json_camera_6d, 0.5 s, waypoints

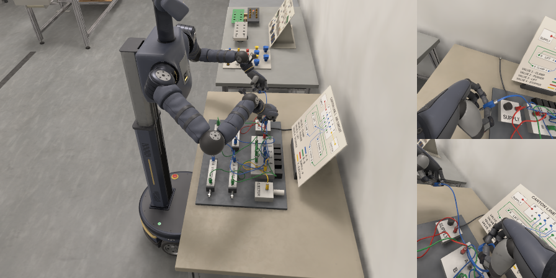R 278 -87 1694, 7 64 76, 89 -38 24, 0, tips 18 37 106, 19 55 108, 7 46 63, -10 43 56, -22 42 51. L 279 -246 1925, -3 99 -16, -92 -9 -37, 2, tips 18 -34 106, 19 -57 108, 7 -45 63, -10 -42 57, -22 -42 51. Base. Camera 1250, -4 -75 -66
{"right": {"position": [0.278, -0.087, 1.694], "rotation": [-0.449, -0.664, 0.598, 0.891, -0.384, 0.241], "gripper": 0.000, "thumb": [0.018, 0.037, 0.106], "index": [0.019, 0.055, 0.108], "middle": [0.007, 0.046, 0.063], "ring": [-0.010, 0.043, 0.056], "little": [-0.022, 0.042, 0.051]}, "left": {"position": [0.279, -0.246, 1.925], "rotation": [0.383, -0.136, -0.914, -0.923, -0.087, -0.374], "gripper": 0.002, "thumb": [0.018, -0.034, 0.106], "index": [0.019, -0.057, 0.108], "middle": [0.007, -0.045, 0.063], "ring": [-0.010, -0.042, 0.057], "little": [-0.022, -0.042, 0.051]}, "base": [0.000, 0.000, 0.000]}

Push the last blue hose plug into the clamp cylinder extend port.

{"right": {"position": [0.280, -0.014, 1.726], "rotation": [-0.429, -0.656, 0.620, 0.901, -0.354, 0.250], "gripper": 0.000, "thumb": [0.019, 0.042, 0.103], "index": [0.020, 0.048, 0.104], "middle": [0.007, 0.045, 0.064], "ring": [-0.010, 0.043, 0.056], "little": [-0.021, 0.042, 0.051]}, "left": {"position": [0.296, -0.265, 1.877], "rotation": [0.005, -0.449, -0.894, -0.999, -0.047, 0.019], "gripper": 0.001, "thumb": [0.019, -0.042, 0.103], "index": [0.020, -0.048, 0.103], "middle": [0.007, -0.045, 0.062], "ring": [-0.010, -0.042, 0.056], "little": [-0.022, -0.042, 0.051]}, "base": [0.000, 0.000, 0.000]}
